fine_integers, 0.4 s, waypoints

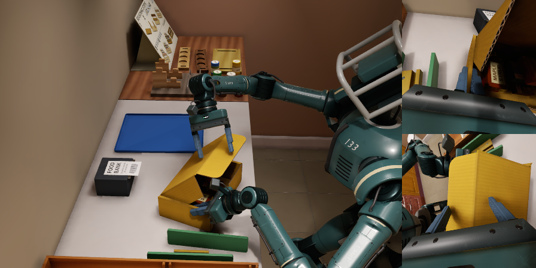R 504 1 204, -23 54 -81, 94 -10 -33, 87. L 559 118 70, 78 -32 -54, -38 -93 0, 9. Base. Camera 492 1126 1005, 4 -84 -55, -100 -5 -1
50399,62,20427,-19608,-16028,-2275,8738,55861,11848,7004,25495,-4977,14010,908,0,0,0

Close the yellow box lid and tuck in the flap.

49013,975,20264,-19578,-16018,-2265,8739,51206,10414,6933,26836,-2084,14442,702,8,-5,0
